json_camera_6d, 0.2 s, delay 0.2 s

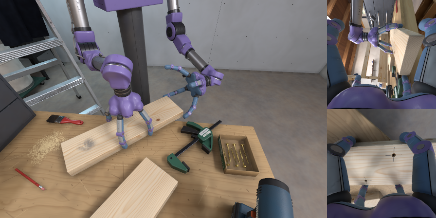R -145 74 661, 0 74 67, 97 16 -18, 175, tips 0 -102 180, 93 -20 180, -12 92 182, -98 17 180. L 56 -80 710, -83 34 -43, -42 11 90, 195, tips 0 125 169, 124 0 169, 0 -124 169, -124 0 169. Camera 1281, -1 -72 -70
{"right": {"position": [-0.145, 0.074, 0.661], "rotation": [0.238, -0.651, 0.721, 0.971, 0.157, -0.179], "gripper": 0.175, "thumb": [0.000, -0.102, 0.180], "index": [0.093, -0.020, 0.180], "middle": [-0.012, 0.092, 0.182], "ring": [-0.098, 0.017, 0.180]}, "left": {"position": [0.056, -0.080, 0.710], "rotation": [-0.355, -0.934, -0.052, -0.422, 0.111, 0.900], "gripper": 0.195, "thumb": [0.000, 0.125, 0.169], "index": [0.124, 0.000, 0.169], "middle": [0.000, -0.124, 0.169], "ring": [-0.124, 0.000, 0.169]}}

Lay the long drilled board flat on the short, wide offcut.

{"right": {"position": [-0.145, 0.075, 0.663], "rotation": [0.245, -0.643, 0.726, 0.970, 0.154, -0.190], "gripper": 0.161, "thumb": [0.000, -0.079, 0.184], "index": [0.059, 0.004, 0.184], "middle": [0.002, 0.056, 0.184], "ring": [-0.057, -0.004, 0.184]}, "left": {"position": [0.046, -0.072, 0.708], "rotation": [-0.355, -0.933, -0.052, -0.422, 0.110, 0.900], "gripper": 0.195, "thumb": [0.000, 0.121, 0.171], "index": [0.120, 0.000, 0.172], "middle": [0.000, -0.120, 0.172], "ring": [-0.120, 0.000, 0.172]}}
